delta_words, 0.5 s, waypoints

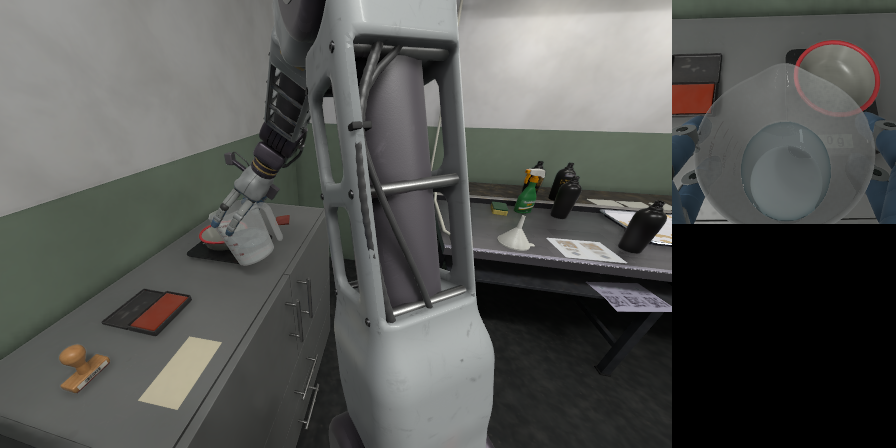R -251 288 580, -57 81 12, 22 0 98, 111, tips 18 -64 147, 18 63 146, -18 60 147, -18 -59 147. Base. Camera 466, 0 48 88, 100 0 0

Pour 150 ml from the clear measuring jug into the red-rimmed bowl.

R right 4 down 6 away 65 tipnear 3 tipright 15 close 15t500527502i500456499m500458498r500541498 B500500500
